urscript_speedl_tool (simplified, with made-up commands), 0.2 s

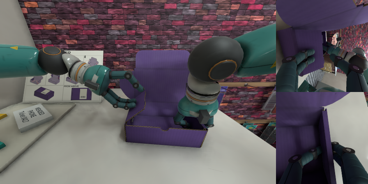R 176 227 243, 22 92 33, 97 -17 -15, 2, tips 0 -6 139, 12 14 146, -12 14 147. L -9 120 257, 91 42 -2, 42 -90 -16, 39, tips 0 29 146, 12 -27 147, -12 -27 146. Base. Camera 251, 0 39 92, 100 0 0

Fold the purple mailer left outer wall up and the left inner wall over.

right: speedl(in_tool([0.000, 0.000, 0.000, 0.00, 0.00, 0.00]), a=5)
right: rq_move(255)
right: set_thumb([0.000, 0.000, 0.000])
right: set_index([0.000, 0.000, 0.000])
right: set_middle([0.000, 0.000, 0.000])
left: speedl(in_tool([-0.016, -0.007, 0.053, -0.10, 0.00, 0.11]), a=5)
left: rq_move(174)
left: set_thumb([0.000, 0.000, 0.000])
left: set_index([0.000, 0.000, 0.000])
left: set_middle([0.000, 0.000, 0.000])
set_base([0.000, 0.000, 0.00])
